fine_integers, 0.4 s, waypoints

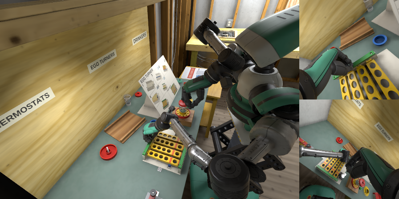R 328 157 354, 0 0 -100, 99 -13 0, 0, tips 13 42 120, 18 49 125, 5 48 124, -13 51 122, -28 53 109. L 508 103 72, -1 0 -100, -96 27 1, 0, tips 15 -43 124, 21 -53 126, 4 -50 125, -12 -51 121, -27 -53 109. Base. Camera 397 648 754, 16 -79 -60, -99 -15 -7
32767,15716,35389,23569,20723,45,0,1303,4204,12044,1823,4859,12460,472,4775,12377,-1278,5112,12172,-2773,5282,10938,50788,10318,7227,18890,-25034,-54,0,1470,-4301,12418,2094,-5313,12563,394,-5042,12497,-1211,-5081,12145,-2736,-5315,10900,0,0,0

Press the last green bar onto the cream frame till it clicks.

32779,15712,35391,23569,20724,46,10,1540,4465,11844,2129,4551,12313,373,4733,12383,-1279,5079,12173,-2786,5266,10871,50794,10332,6794,18891,-25035,-68,0,1533,-4667,12260,2115,-5155,12445,396,-4987,12439,-1211,-5074,12146,-2744,-5308,10900,0,-8,-2
